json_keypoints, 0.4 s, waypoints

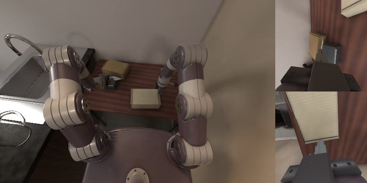R 460 -140 909, 1 0 -100, 100 4 1, 0. L 525 234 973, 72 -25 -64, -61 22 -77, 0. Base. Head 3 57. Camera 13 5 1620, 54 3 -84, 5 -100 0
{"right": {"points": [458.9, -140.2, 1028.6, 449.9, -140.4, 908.5, 469.9, -139.6, 908.6]}, "left": {"points": [438.4, 264.1, 1050.2, 519.0, 235.8, 965.3, 531.2, 231.4, 980.9]}, "base": [0.0, 0.0, 0.000], "head": [0.052, 1.002]}

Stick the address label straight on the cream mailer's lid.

{"right": {"points": [458.3, -140.2, 1028.6, 449.7, -140.3, 908.5, 469.6, -139.4, 908.8]}, "left": {"points": [434.4, 187.9, 1049.7, 490.6, 123.1, 965.2, 499.0, 113.5, 980.5]}, "base": [-0.1, 0.3, 0.000], "head": [0.053, 1.001]}
